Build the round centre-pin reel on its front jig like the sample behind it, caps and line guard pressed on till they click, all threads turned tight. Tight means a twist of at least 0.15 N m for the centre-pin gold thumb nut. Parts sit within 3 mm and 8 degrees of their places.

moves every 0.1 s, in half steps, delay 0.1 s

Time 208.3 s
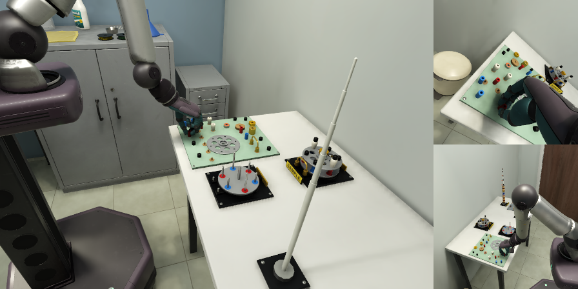C535 R486618435500600500595500531004t515539625i524557625m506558625r490540563l478539558e442485449

R514422475l501501498
R528402454
R545402424r500501498l500501498
R559410403
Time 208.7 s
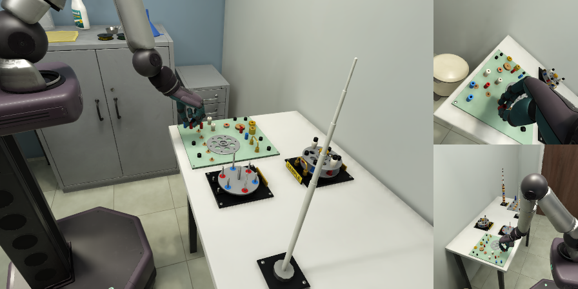C535 R487609433500600500595500531004t515538624i524556626m506558625r490540561l479540555e437476441

R570428386
R577442376
R578456370
R578464368
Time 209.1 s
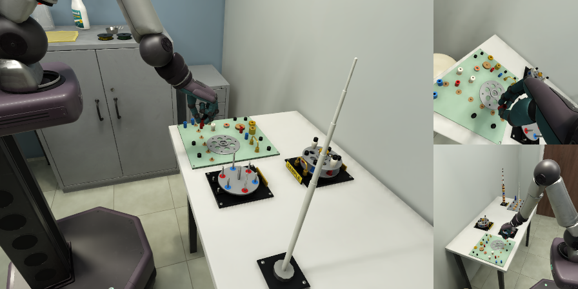C535 R497596417500600501595500531004t515538624i524556626m506558625r490541560l479541554e435467423

R578474366
R578482366
R580488367
R578496368
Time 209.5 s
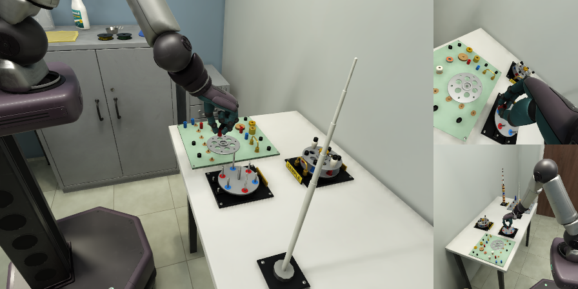C535 R510592397500600501595500531004t515538624i524556626m506558625r490541560l479541554e441469413

R578504370
R573514376
R557526403
R538534433
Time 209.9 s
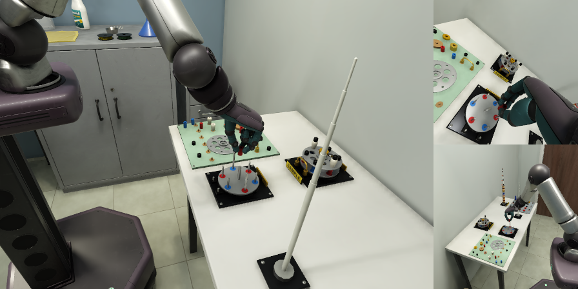C535 R524592375500600501595500531004t515538624i524556626m506558625r490541560l479541554e452477405

R519528466498500498500
hold
hold
hold
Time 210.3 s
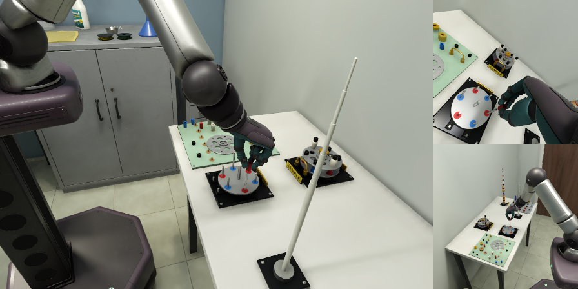C535 R528596368500600500595500531004t515538624i524556626m506558625r490541560l479541554e458483400

R498500500
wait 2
R496502502
R494506503
R493510505
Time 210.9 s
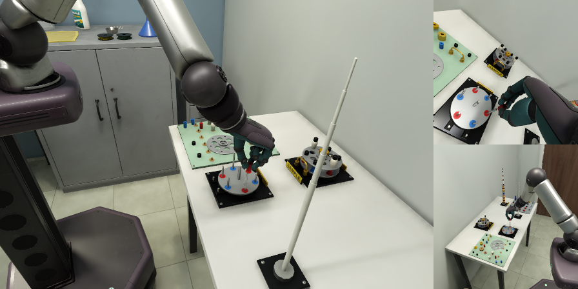C535 R528597368500600500595500531004t515538624i524556626m506558625r490541560l479541554e458483400

R496512504
R496512502
R498512500
R498512500
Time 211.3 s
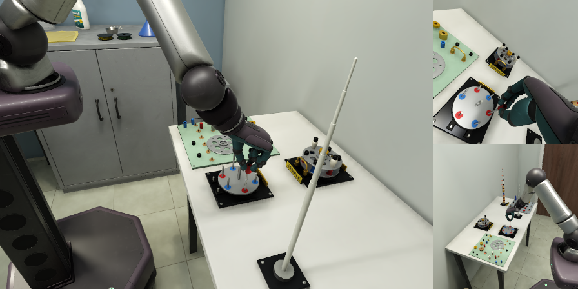C535 R527599369500600500595500531004t515538624i524556626m506558625r490541560l479541554e459484400

R498512500
hold
hold
hold
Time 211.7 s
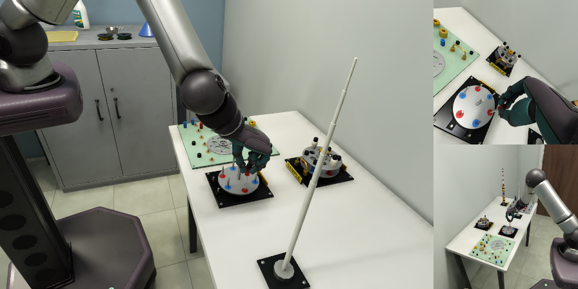C535 R527601369500600500595500531004t515538624i524556626m506558625r490541560l479541554e459485399

R498500500
hold
hold
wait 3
R496496502
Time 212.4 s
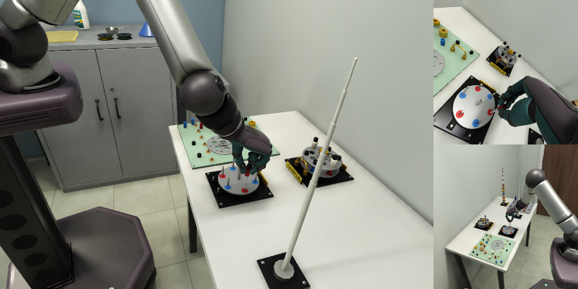C535 R527601369500600500595500531004t515538624i524556626m506558625r490541560l479541554e460485399

hold
hold
R496498500
hold
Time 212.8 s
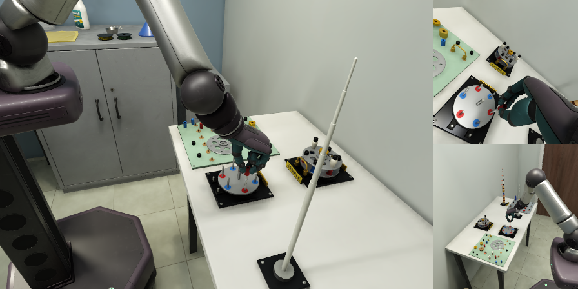C535 R527601369500600500595500531004t515538624i524556626m506558625r490541560l479541554e459485399

hold
R498514500
R498530500
R498550500e525532492
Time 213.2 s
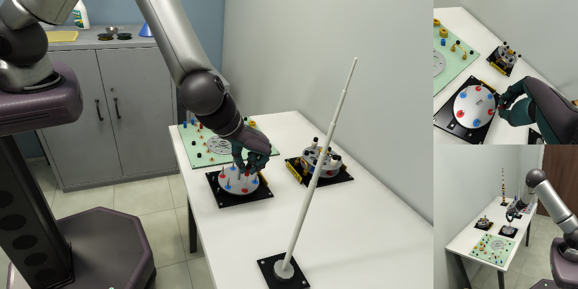C535 R527602369500600500595500531004t515538624i524556626m506558625r490541560l479541554e459485399

R498562500e531540491
R498560500
R498550500t500504499i499498499
R498532500t500501500i500499500m500499500
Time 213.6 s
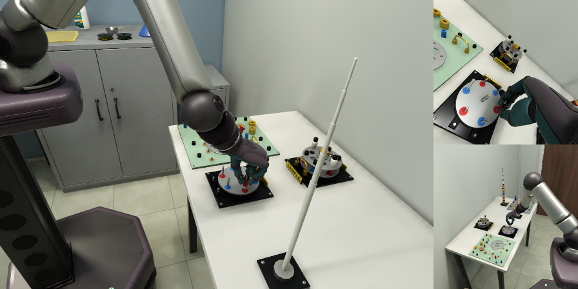C535 R527611369500600500595500531004t515538624i524556626m506558625r490541560l479541554e464490397

Rt500499500i500501500m500501500
Rt500497500i500503500m500503500
Rt500495500i500505500m500505500
Rt500492500i500508500m500509500r500500502l500500502
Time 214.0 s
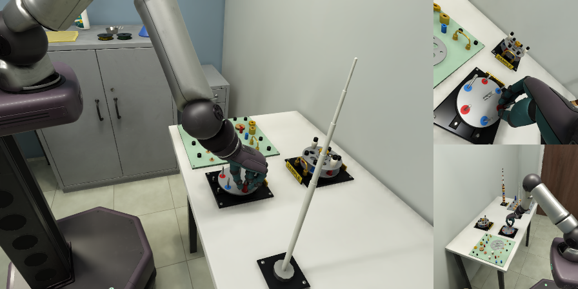C535 R527614369500600500595500531008t515536625i524558626m506560625r490541560l479541554e465493396

Ri500506500m500504500r500501503l500500503
Rt500497500i499503500r500500504
Rr500500502
Rr500500502l500500502
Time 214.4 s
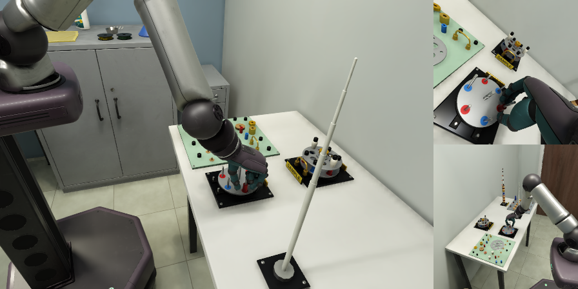C535 R527614369500600500595500531021t515529625i524565626m506565625r490541563l478541557e465493396

R498496502r500500502
R498478502
R498456504r500499501l500499501
R500434524r500499501
R503426553t500499500
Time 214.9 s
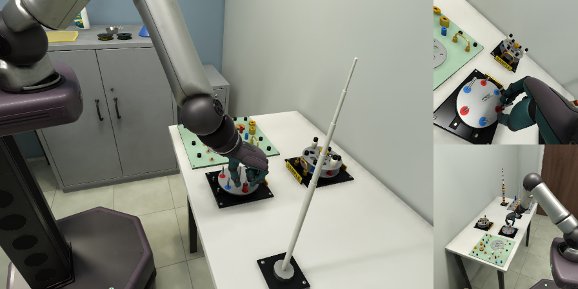C535 R527610369500600500595500531020t515529625i523565626m506565625r490541565l478540559e464491397

R508440591l501499500
R510460619
R512480640
R513492648e478484572
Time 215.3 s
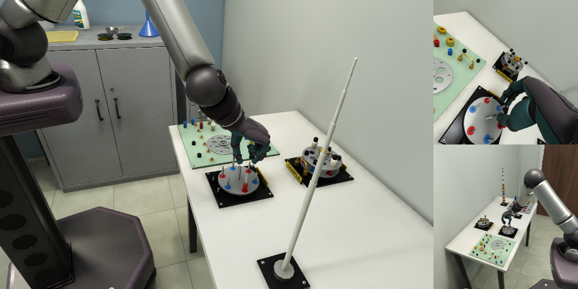C535 R528602380500600500595500531021t515529625i523565626m506565625r490540566l479539559e459484404

R513498650e482492573
R513504650
R513508650
R513514648
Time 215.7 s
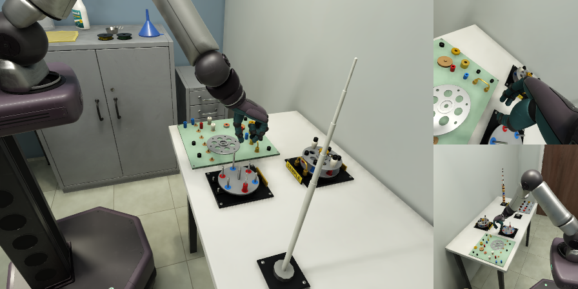C535 R531602406500600500595500531021t515529625i523565626m506565625r490540566l479539559e455481415

R513522646
R512532636502502500500
R509540607
R504544571
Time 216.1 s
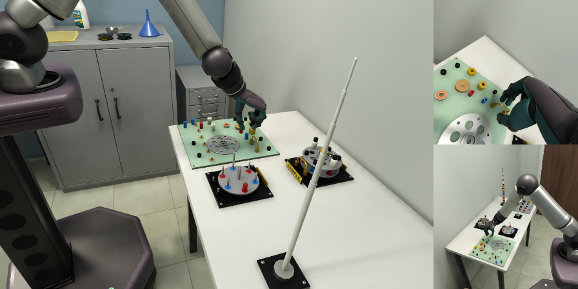C535 R533605428500600500595500531021t515529625i523565626m506565625r490540566l479539559e455483424

R501534536
R501520516
hold
hold
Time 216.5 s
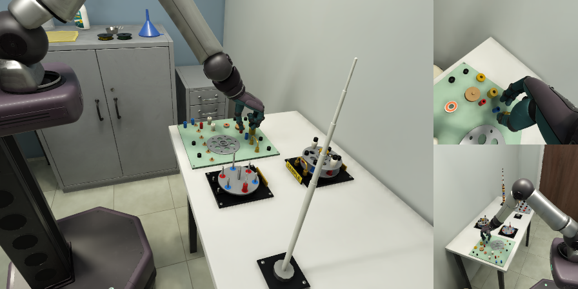C535 R534611435500600500595500530021t515529625i523565626m506565625r490540566l479539559e457488430

hold
hold
R498512498
R500526496
R500538498
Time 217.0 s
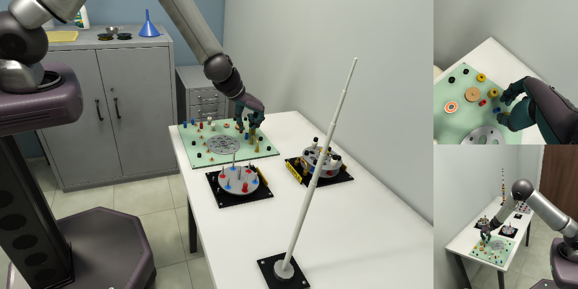C535 R534612435500600500595500530021t515529625i523565626m506565625r490540566l479539559e457488430

R500540498498500500500
R500530498
hold
hold
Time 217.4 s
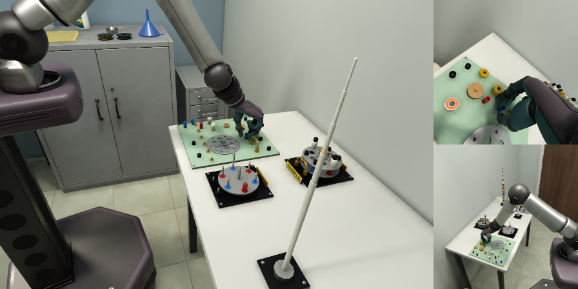C535 R534617435500600500595500530021t515529625i523565626m506565625r490540566l479539559e460493433

Rt500507500i500494500m500495500
hold
Rt500507500i500493500m500495500
Rt500506500i500493500m500495500
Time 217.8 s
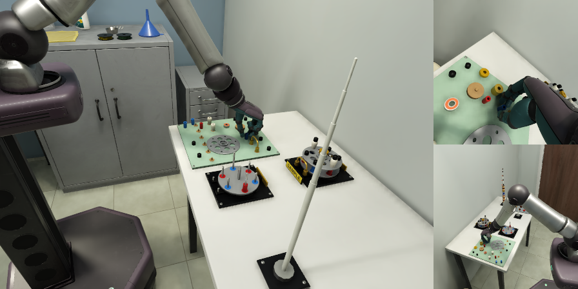C535 R534618435500600500595500530011t515534625i523560626m506560625r490540566l479539559e460494434

Rt500506500i500493500m500495500
Rt500501499m500494499
Rt501506498i500497499m500498499
Rt501509497i499497498m500498498r500500497l500501498
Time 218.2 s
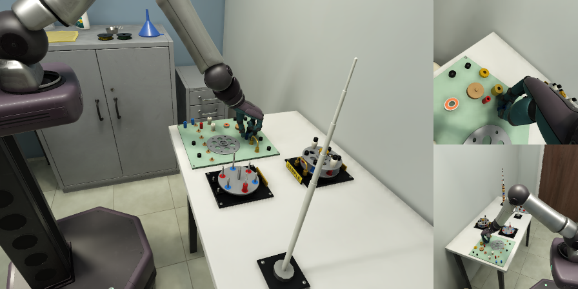C535 R534618435500600500595500530005t514535625i524554627m506556626r490540566l479539559e460494434

R498496498
R498478498r500500497l501500497
R497454492t501507498r500500497l500500498
R491426471
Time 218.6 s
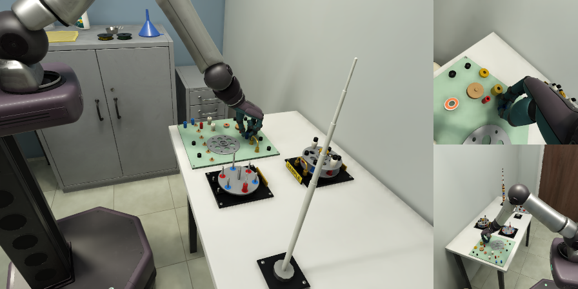C535 R534617434500600499595500530004t515538625i524555626m506557625r490540563l479539557e460493434

R483410442i499496499r500501498l500501498
R474412409
R468424385
R461444368r499501498l500500499
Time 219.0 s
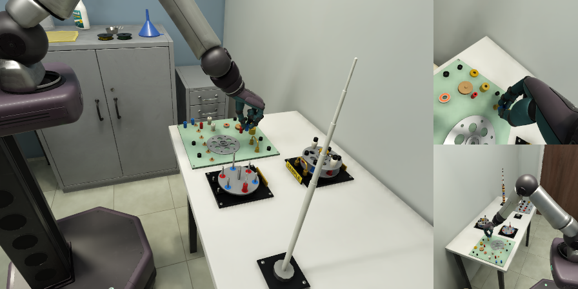C535 R532605428500600500595500530004t515538625i524555626m506557625r490541560l479540555e455484426

R460458362
R458472358
R459480356
R457490354
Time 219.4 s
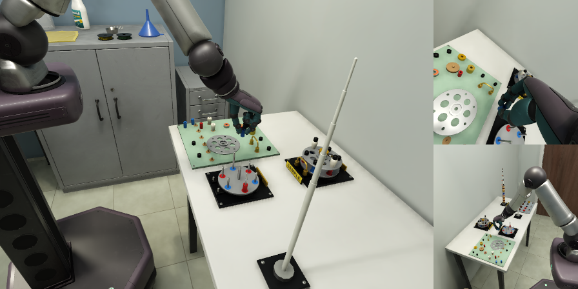C535 R527598407500600500595500530004t515538625i524555626m506557625r490541559l478540554e451477416

R457500354
R458512358
R462526366
R471538399
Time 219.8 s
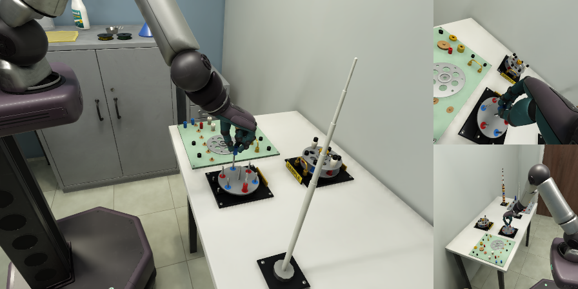C535 R520597382500600500595500530004t515538625i524555626m506557625r490541559l478540554e452477406

R480544432
R489536467
hold
hold
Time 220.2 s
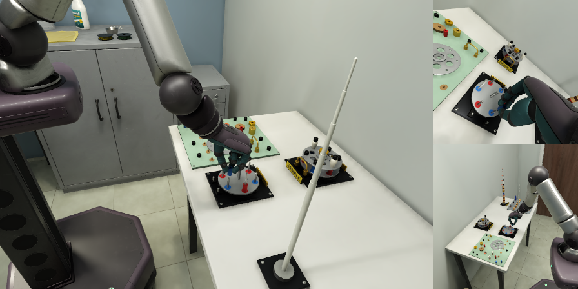C535 R517603372500600500595500531004t515538625i524555626m506557625r490541559l478540554e456481399

hold
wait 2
R498502502
R498504502
R498508502
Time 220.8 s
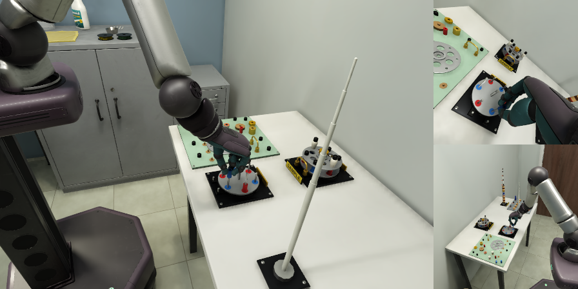C535 R517604371500600500595500530004t515538625i524555626m506557625r490541559l478540554e457482398

R498510502
R498512502
R498512500
R498508500
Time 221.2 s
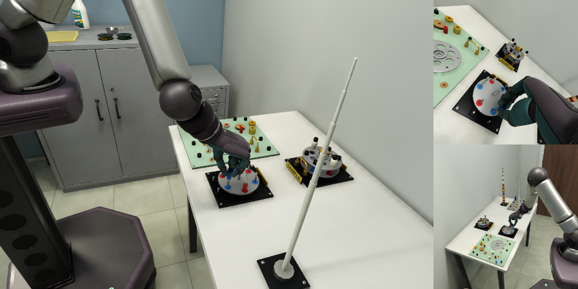C535 R517606371500600500595500530004t515538625i524555626m506557625r490541559l478540554e458483398

hold
hold
hold
R498514500
R498528500
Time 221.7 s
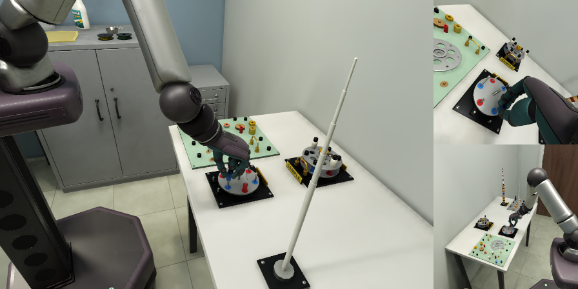C535 R517607371500600500595500530004t515538625i524555626m506557625r490541559l478540554e458484398

R498538500
R498536500t501505498m500498499
R498526500t500502500i500499500m500499500
Rt500499500i500501500m500501500
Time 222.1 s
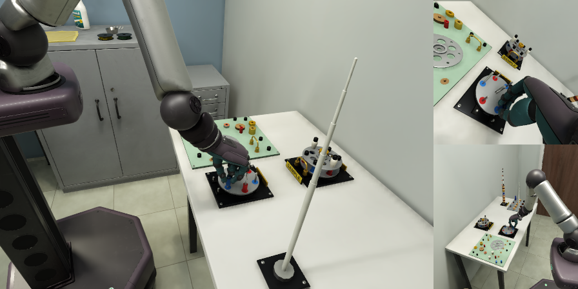C535 R517612371500600500595500530004t515537625i524555626m506557625r490541559l478540554e461487396

Rt500497500i500504500m500504500
Rt500495500i500505500m500506500
Rt500492499i500511499m500509500r500499503l500500502
Rt500495499i500507499m500504500r501498503
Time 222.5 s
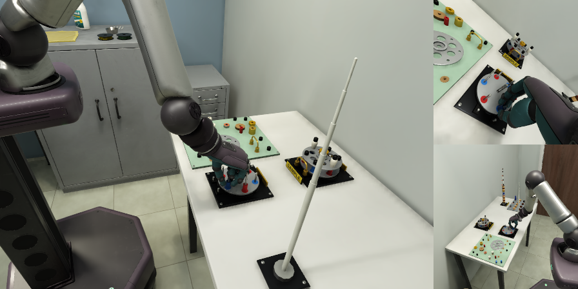C535 R517614371500600500595500530011t515534625i524559626m506561625r490541559l478540554e462488396

Ri500504500m500501500r501498503
R498496502r500499503l500500502
R498478504i500499500m500499500
R495458512r500501503l501499504
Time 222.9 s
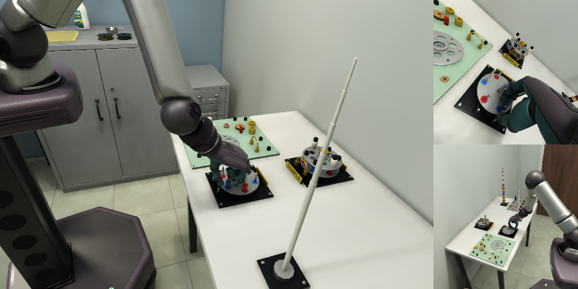C535 R517614371500600500595500530021t515529624i524566626m506565625r490539563l478540556e462488396

R485438537r500500502l501500502
R474428568r500501502l501500501
R463434599l500499501
R455444619l500499501e432436564
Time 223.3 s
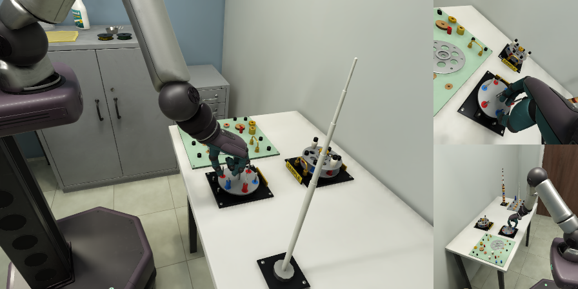C535 R515606376500600500595500530020t515529624i524564625m506564625r490540566l479540559e456482399

R450460630
R448470636
R448480638
R447486640
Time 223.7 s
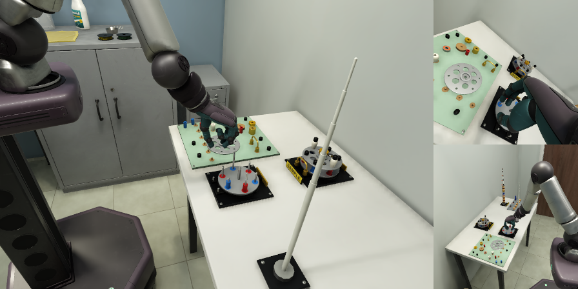C535 R509599395500600499595500530020t515529624i524564625m506564625r490540566l479539560e446472409

R448494638
R448498638
R448504638
R448508638502500500500
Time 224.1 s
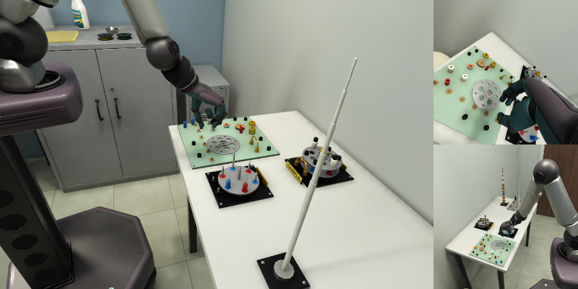C535 R502597414500600499595500530020t515529624i524564625m506564625r490540566l479539560e438468420

R448516638
R448526634e447528628
R451538628e441548647
R455550619e438566657
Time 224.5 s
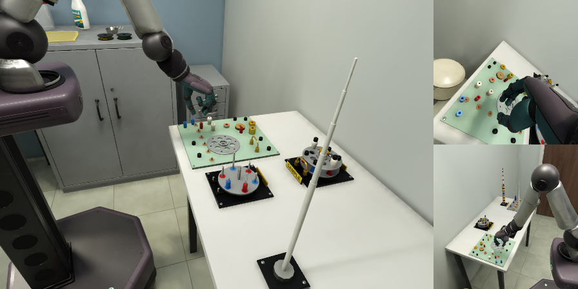C535 R494599436500600500595500530020t515529624i524564625m506564625r490540566l479539560e430469436

R466556589e449576642
R479554556e464574615
R490540527e481556575
Re492532539
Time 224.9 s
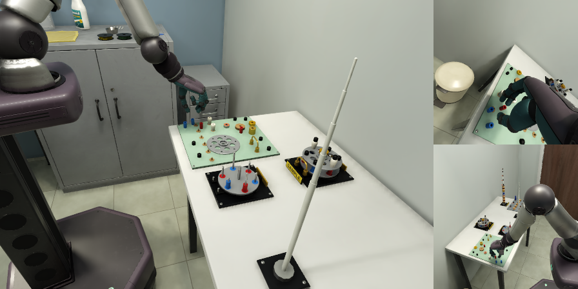C535 R487608454500600500595500530020t515529624i524564625m506564625r490540566l479539560e422479458

hold
hold
hold
hold
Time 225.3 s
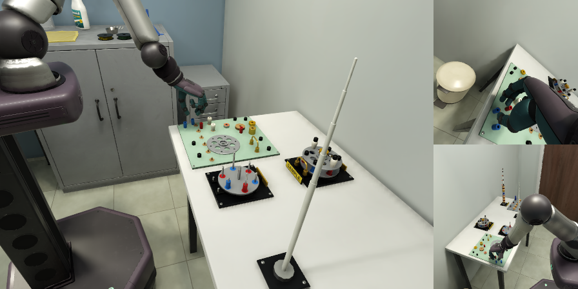C535 R487611455500600500595500530020t515529624i524564625m506564625r490540566l479539560e421483463

hold
hold
R500500496
hold
hold
R500498496
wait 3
R498514496e498522520
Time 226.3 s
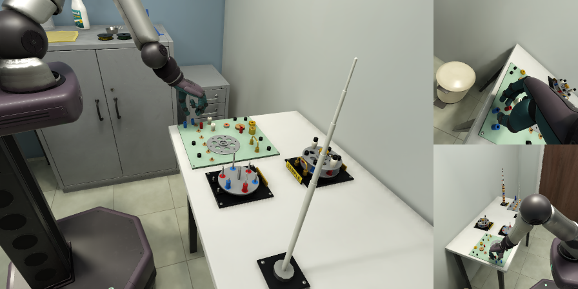C535 R487611455500600500595500530020t515529624i524564625m506564625r490540566l479539560e422484463

R498528496e499542538
R498540498e502554546
R500540498e506552541
R500530498e508538527
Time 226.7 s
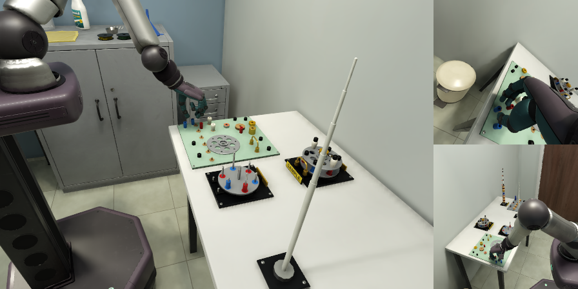C535 R487613455500600500595500530020t515529624i524564625m506564625r490540566l479539560e422488467

R500516496500500500500e505522514
hold
Rt500504501i500495500m500495500
hold
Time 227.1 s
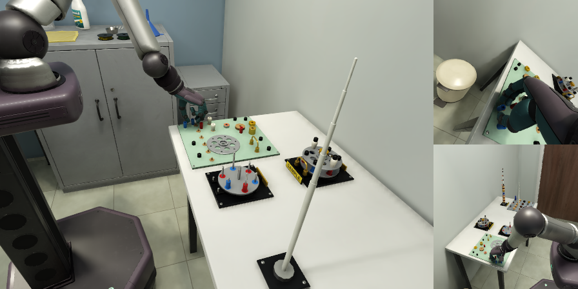C535 R487618455500600500595500530020t515529624i524564625m506564625r490540566l479539560e422493470

Rt500504500i500494500m500495500
Rt500506500i500494500m500495500
R498500498t500506500i500494500m500500499
Ri500494500
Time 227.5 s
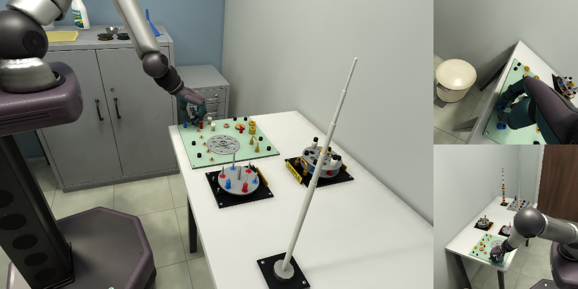C535 R487618455500600500595500530010t515534625i524558626m506560626r490540566l479539560e422493470

Rt501503499i499497499m500497499r500500499
Rt501504498m500496500r500500497l500500498
R500496498l501500497
R500478496t501505499i499496499m500496500r500500497
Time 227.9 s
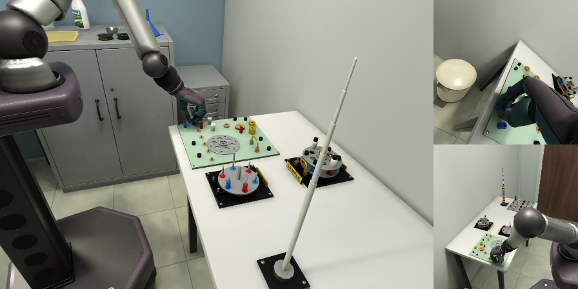C535 R487618455500600500595500530005t514536625i524556626m506558625r490540565l478539559e422493470

R505456490t501505499r500500497l501501498
R519436466r500501498l500501498
R538428435
R556432407e553432402
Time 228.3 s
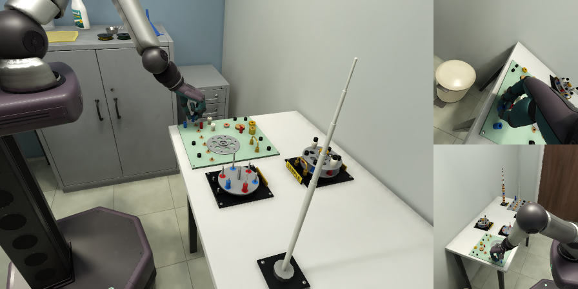C535 R488613454500600500595500530004t514536625i524555626m506556626r490540562l479540556e422488467

R566444387e567446398
R573456380
R573466374
R576474372
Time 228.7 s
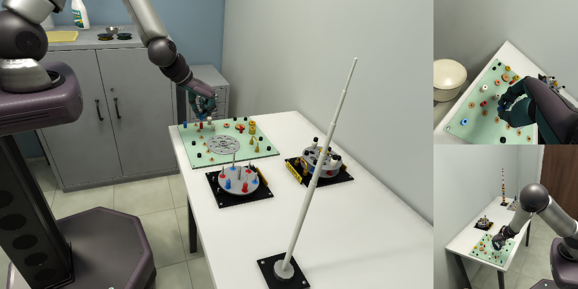C535 R497604439500600500595500530004t514536625i524555626m506556626r490541561l479540555e431479452

R576480370
R576484370
R576488370
R576492370
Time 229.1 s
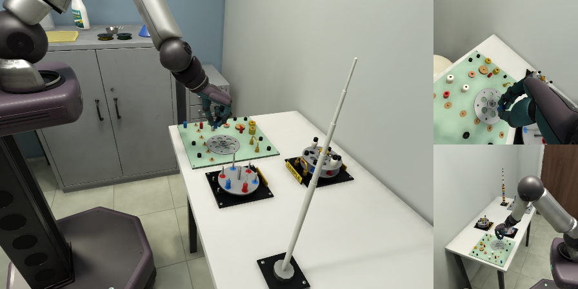C535 R509600419500600500595500530004t514536625i524555626m506556626r490541561l479540555e442479440

R576494370t501506498m500497498r500500499l500500499
R576498370
R574500372t501507498i499496498
R573506374t501506498r500501499
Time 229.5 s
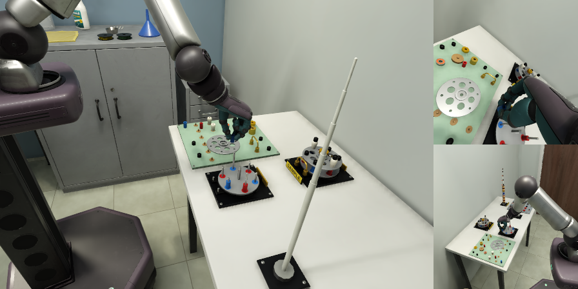C535 R521599399500600500595500530004t515536624i524555626m507556625r490541560l478540555e453484430

R569512382l500501499
R554524406e555558447
R536530437
R517526465
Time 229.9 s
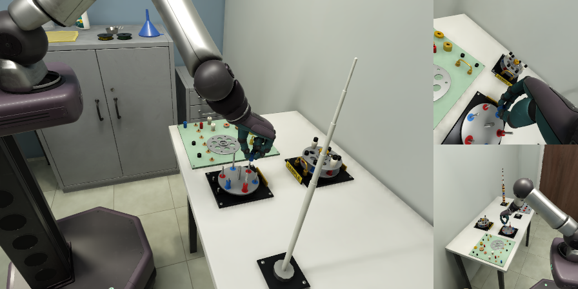C535 R532600383500600500595500530004t515536624i524555625m507556625r490542560l478541554e464492419

Rt501505499i499497499
hold
Rl501499501
hold
